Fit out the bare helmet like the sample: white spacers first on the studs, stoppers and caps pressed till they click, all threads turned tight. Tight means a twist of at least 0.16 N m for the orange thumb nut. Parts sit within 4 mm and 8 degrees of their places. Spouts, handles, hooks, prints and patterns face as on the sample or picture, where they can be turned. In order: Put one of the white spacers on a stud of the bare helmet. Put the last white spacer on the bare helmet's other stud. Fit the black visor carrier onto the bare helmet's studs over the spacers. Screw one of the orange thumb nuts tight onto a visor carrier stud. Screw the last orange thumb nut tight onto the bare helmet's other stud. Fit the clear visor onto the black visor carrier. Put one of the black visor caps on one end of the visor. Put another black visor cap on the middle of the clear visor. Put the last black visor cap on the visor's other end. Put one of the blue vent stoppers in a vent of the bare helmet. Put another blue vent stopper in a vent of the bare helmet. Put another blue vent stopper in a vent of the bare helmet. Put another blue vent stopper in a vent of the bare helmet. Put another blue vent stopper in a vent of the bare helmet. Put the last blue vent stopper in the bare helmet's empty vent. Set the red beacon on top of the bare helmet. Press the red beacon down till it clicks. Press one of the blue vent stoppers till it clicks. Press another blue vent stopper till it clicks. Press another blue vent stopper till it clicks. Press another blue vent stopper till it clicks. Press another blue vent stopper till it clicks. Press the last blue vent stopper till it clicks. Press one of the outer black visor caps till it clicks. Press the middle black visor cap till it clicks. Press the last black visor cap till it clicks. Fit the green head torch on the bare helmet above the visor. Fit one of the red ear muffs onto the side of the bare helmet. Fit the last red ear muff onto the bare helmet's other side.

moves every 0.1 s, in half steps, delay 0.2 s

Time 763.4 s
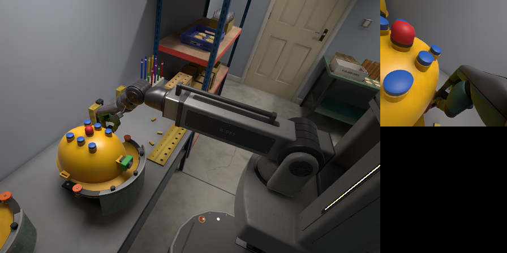C540 R448644400498600494407500538001t515532621i516564622m507532576r492529570l484529562e500594388

hold
R499500503
R500502504497498499500
R500504504
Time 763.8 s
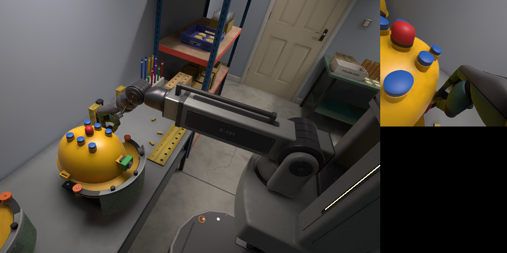C540 R448644400498600494407500538001t515532621i516564622m507532576r492529570l484529562e500594388

R499508503
R499510503
R499512503
R499514503
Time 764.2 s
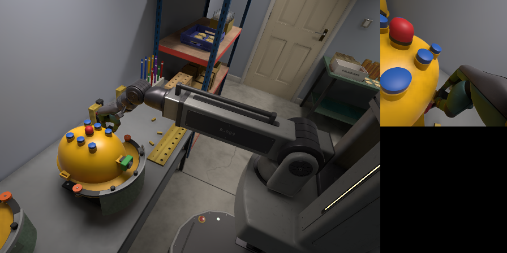C540 R448645400498600493407501537000t515532621i516564622m507532576r492529570l484529562e500595389

R498516501
R498518501
R498500501
hold
